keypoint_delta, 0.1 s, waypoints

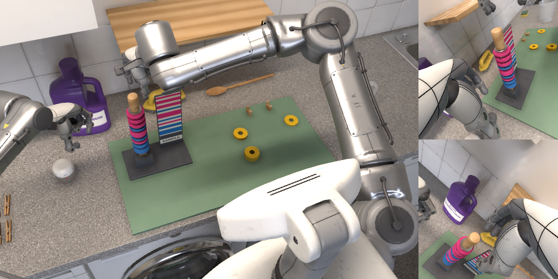R -162 694 744, -1 100 1, -50 -1 87, 52, tips 13 18 134, 26 87 135, 7 84 135, -11 43 68. L -312 810 662, 25 96 -9, -34 0 -94, 23, tips 15 -23 122, 17 -78 124, 7 -48 80, -11 -44 71. Camera 1054, 2 77 64, 100 -3 0

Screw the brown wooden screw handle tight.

R542497470504499495500500503t499497500i500500500m500502500r500500502 L502499500499501504496501496t500500500i500500500m500500500r500500500
